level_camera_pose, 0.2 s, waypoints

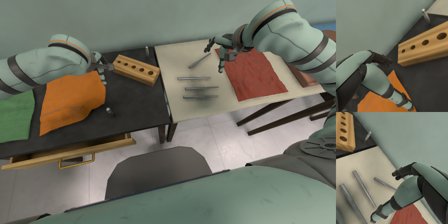R 175 351 347, 0 100 0, -37 0 93, 81, tips 13 -10 103, 18 89 104, 3 90 105. L -229 417 331, 0 100 0, 21 0 -98, 81, tips 13 10 103, 20 -89 104, 5 -89 105. Base. Camera 1296, 4 92 38, 100 -4 0
R544588337500600500463500593081t500500500i500500500m500500500 L443604333500600500521500402081t500500500i500500500m500500500 B500500500

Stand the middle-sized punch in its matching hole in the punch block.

L438604333500600501523501403072t500491501i500512501m500509500
